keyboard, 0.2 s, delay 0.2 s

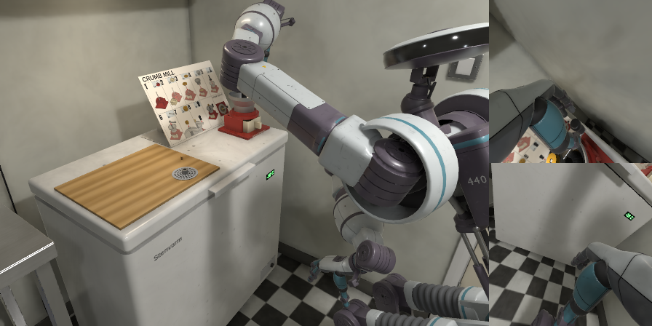R 291 907 795, 0 100 0, -64 0 77, 119, tips 21 -14 152, 30 130 154, 6 130 155. L 64 306 1480, 0 100 1, 47 1 -88, 47, tips 21 -24 153, 34 -91 154, 9 -91 154. Base. Camera 1428, 0 47 88, 100 -1 0

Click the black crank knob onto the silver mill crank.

L> a13 r13 s34 z14 thumb 0 -2 1
